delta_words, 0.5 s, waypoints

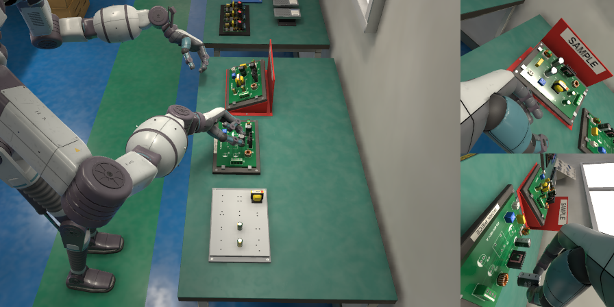R 40 1012 1032, 81 57 -14, 20 -4 98, 9, tips 22 36 153, 24 77 155, 9 56 79. L -125 1022 1445, 23 41 -88, -79 -44 -42, 30, tips 22 -33 153, 30 -83 154, 6 -83 154. Base. Camera 1122, 1 73 69, 100 -1 0

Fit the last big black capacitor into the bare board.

R left 14 down 9 away 77 ccw 21 close 9t501507498i501493498m500500500 L right 0 open 1t500501500i500500500m500500500 B500500500
